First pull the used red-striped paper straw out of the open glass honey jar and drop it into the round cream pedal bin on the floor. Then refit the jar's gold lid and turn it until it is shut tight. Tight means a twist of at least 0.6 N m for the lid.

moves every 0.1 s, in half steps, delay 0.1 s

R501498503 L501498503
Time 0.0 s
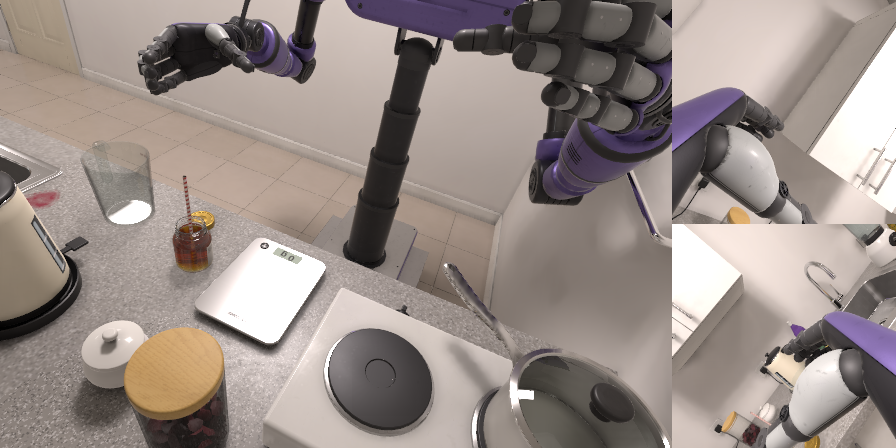C539 R436575466533505406406500467168t526482716i537682718m507683719r478684713l451681680e483625652 L547516361400505508509540591168t526518716i537318718m507317719r478316713l451319680e666615461

hold
Li502500500m501500500r500518502l500504502
Li503500500m502500500r501572489l503539511
Li504500500m503500500r503603448l510593492
Lm503500500r504588407l513606444
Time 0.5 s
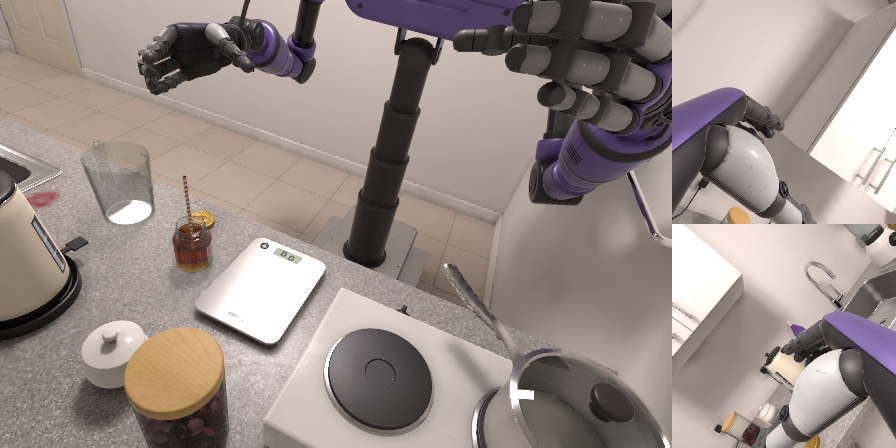C539 R436575466533505406406500467168t526482716i537682718m507683719r478684713l451681680e483625652 L547517361400505508509540591168t526518716i539318718m508317719r478343714l452330685e666615461

Lr504540419l509568421
L501496504l502519437
Ll500500476
Lt500499500i500502501m500501500r500500496l501498491
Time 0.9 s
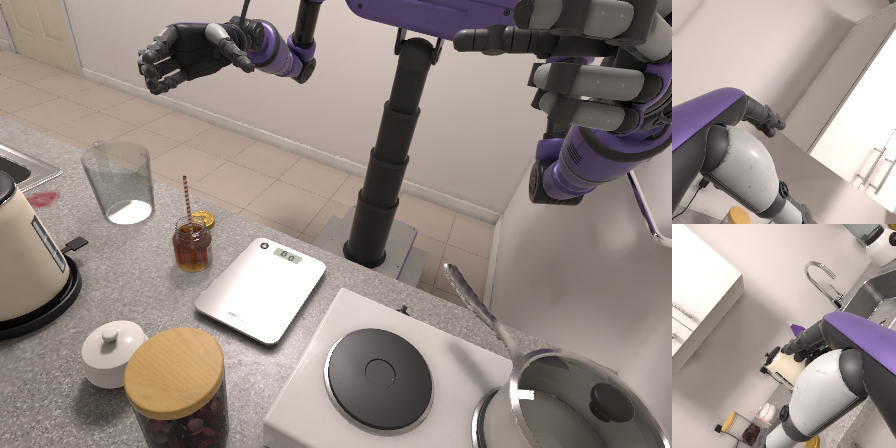C539 R437575466533505406406500467168t526482716i537682718m507683719r478684713l451681680e482625652 L547516361400505508509540591168t526519716i541318718m511317719r482430619l463434615e666615461

L494506506500500500500t500491502i500512501m500509500l501498495
L480520510503500499500t500486502i500515501m500512500
L463536515507498498500t500486501m500512500
L451548520508498496500i501510499m500512500
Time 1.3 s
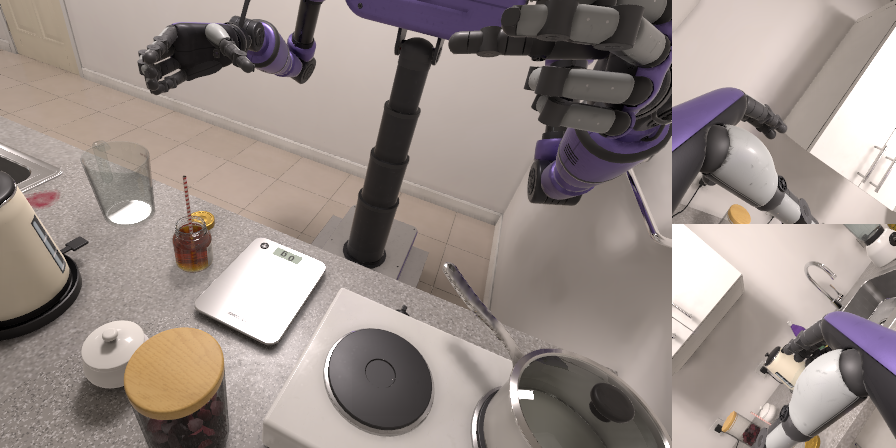C539 R437575466533505406406500467168t526482716i537682718m507683719r478684713l451681680e482625652 L545519362400505508509539592158t526512717i541330720m511325719r483430615l463431605e665616462

L444554522509498497500i500511500m500512500
L442554521509498497500i500512500m500512500e486506510
L442554523510498495500t500498498i500513500m500512500e501502503
L446556522508496494500t500490500i500512500m500512500e503498497
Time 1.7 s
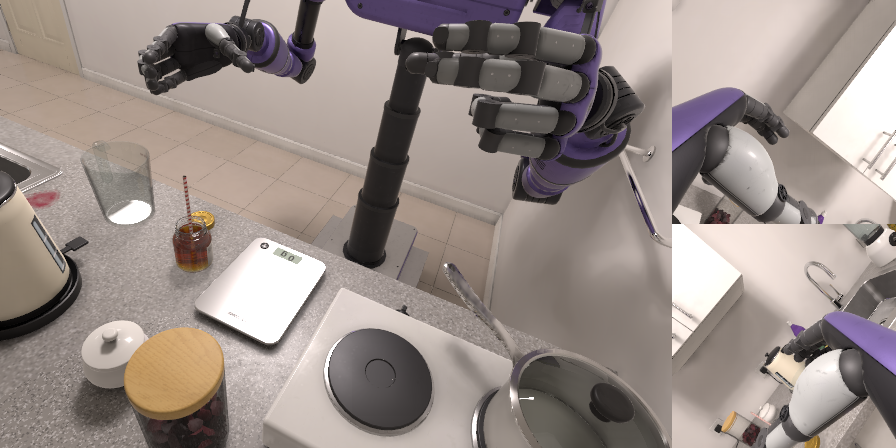C539 R436575466533505406406500467168t526482716i537682718m507683719r478684713l451681680e483625652 L533531365400507507509532594134t526502718i541343719m511340719r483430615l462431605e660620469

L444556522508498494500t500488500i500512500m500512500e494500500
L444556522510498495500t500489500i500512500m500512500e493498496
L444558522510498495500t500489500i500512500m500512500e489498496
L444558522508498494500t500489500i500512500m500512500e487496494
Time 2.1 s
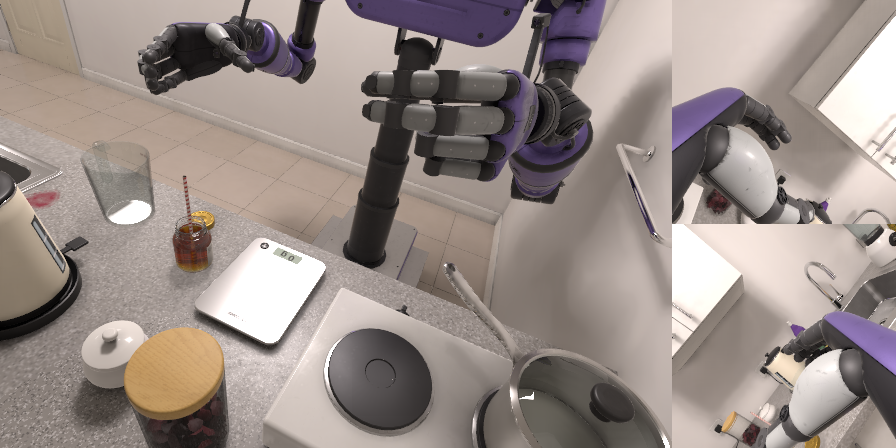C539 R436575466533505406406500467168t526482716i537682718m507683719r478684713l451681680e483625652 L520544369401510505508525597108t527491718i541359719m511355719r483430615l462431605e660621472

L442556523510498495500t500489500i500512500m500512500e494492485
L444556522511498493500t500489500i500512500m500512500e490490484
L445558520509498492500t500489500i500512500m500512500e487490483
L444556522508498494500t500489500i500512500m500512500e489488477
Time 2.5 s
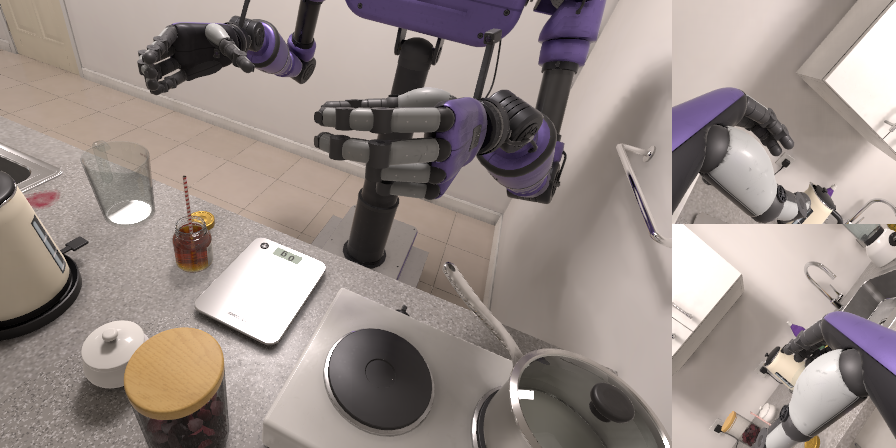C539 R436575466533505406406500467168t526482716i537682718m507683719r478684713l451681680e483625652 L507557373401513504506517598079t526477718i541374719m511371719r483430615l462431605e658622474

L444556522510498495500t500489500i500511500m500512500e494484468
L445558520511498493500t500488500i500505500m500510500e486484472
L444556522509498492500t500488500i500503500m500505500e483482469
L444556522509498492500t500488500m500503500e484480465
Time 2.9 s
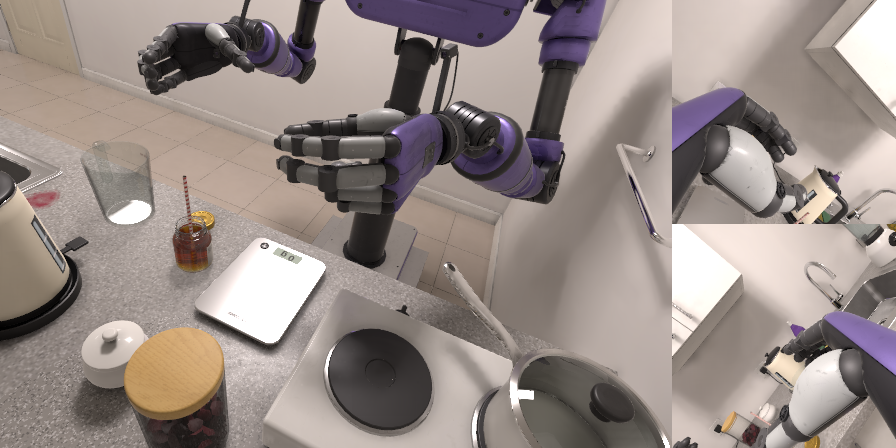C539 R436575466533505406406500467168t526482716i537682718m507683719r478684713l451681680e483625652 L494571377401516504505510599051t527463718i541388720m511386719r483430615l462431605e656622472

L448556518510498495500t500488500e468490483
L450556517509498499500t500498499i500502499m500503499r500500499l501500499e454500504
L453556516506498500500t500497499i500503499m500503499r500500495l501500495e451506515
L458552513505498504500t500499500i500501500m500501500r500500501l501500500e451506522
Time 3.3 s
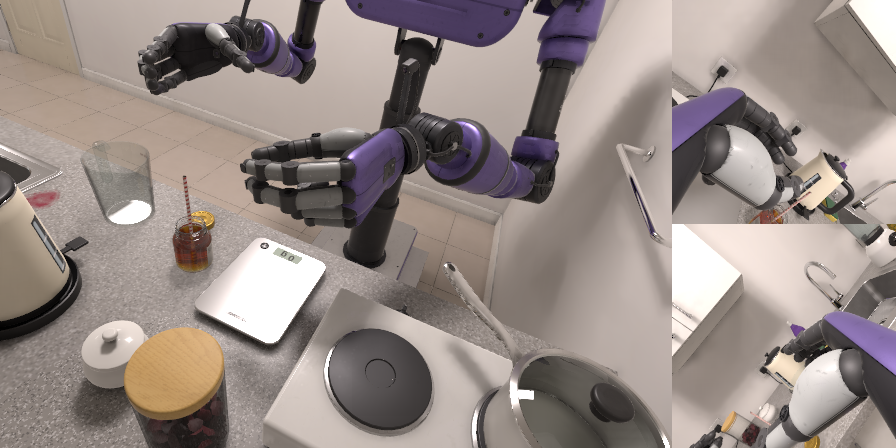C539 R436575466533505406406500467168t526482716i537682718m507683719r478684713l451681680e483625652 L481584381402517504504503600035t527450718i541389719m511389719r483430615l463431605e651622472

L463550509504498508500t500494499i500501500m500501500r500499499l500500499e456506525
L469550504503498511500t500494499i500501500r500499496l500499496e458506526
L472550503502498513500t499498500i500499500m500499500r500500501l500500501
L472550503502498513500i500499500m501500500r500500502l501501501
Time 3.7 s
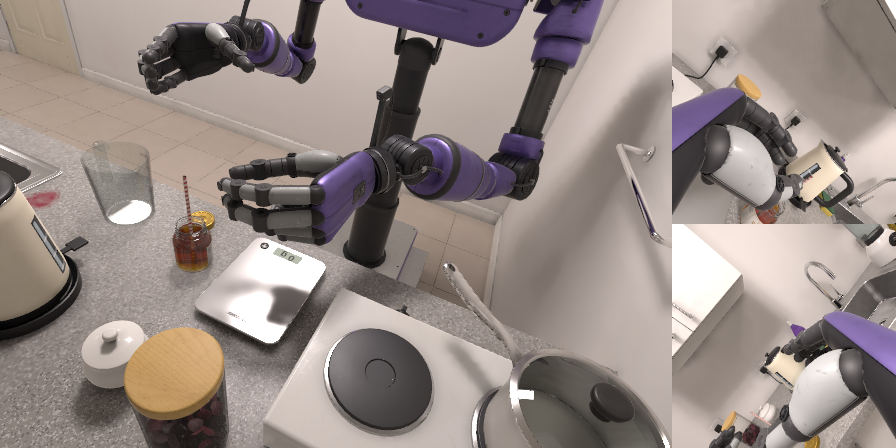C539 R436575466533505406406500467168t526482716i537682718m507683719r478684713l451681680e483625652 L472595382401511504505501600030t527447717i541391719m511391719r483429612l462431602e644624479

L476542503502496513500i500498500m500498500l500500503
L482532503501496509500r500500502l501500501
L489520503503496505500
hold
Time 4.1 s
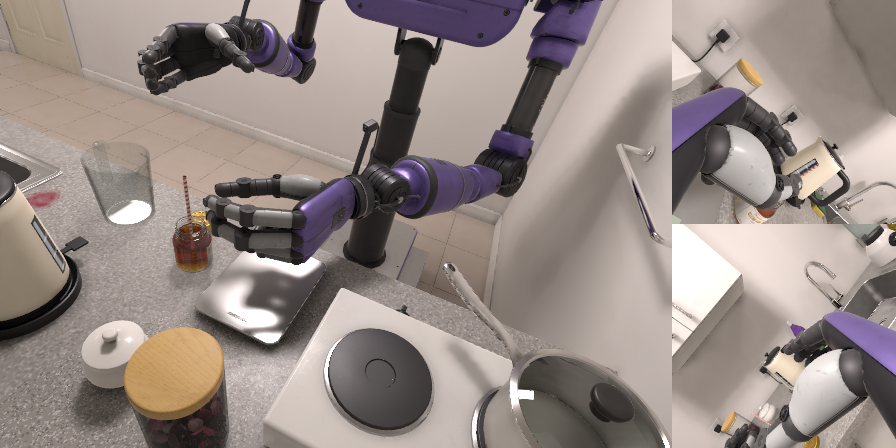C539 R436575466533505406406500467168t526482716i537682718m507683719r478684713l451681680e483625652 L466604383400500505505501600032t526447717i541389719m511389719r483430614l462431603e638626485

hold
hold
hold
hold
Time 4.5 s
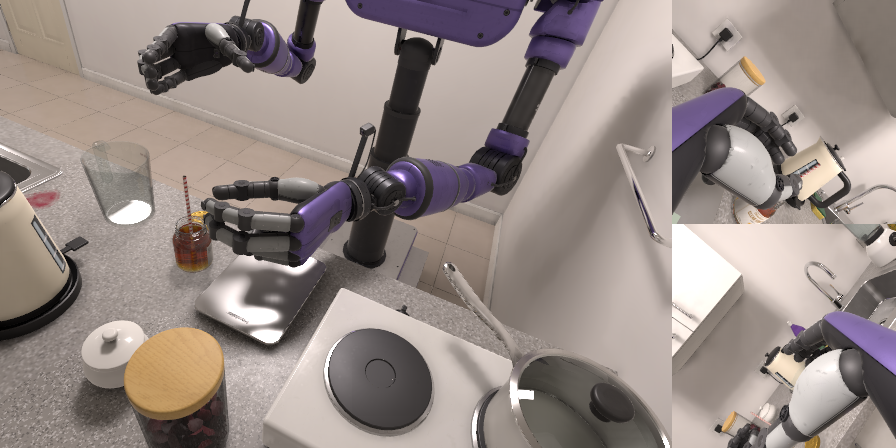C539 R436575466533505406406500467168t526482716i537682718m507683719r478684713l451681680e482625652 L465605383400499503503500600032t526447717i541389719m511389719r483430615l463431604e636626487

hold
L501496504
hold
hold
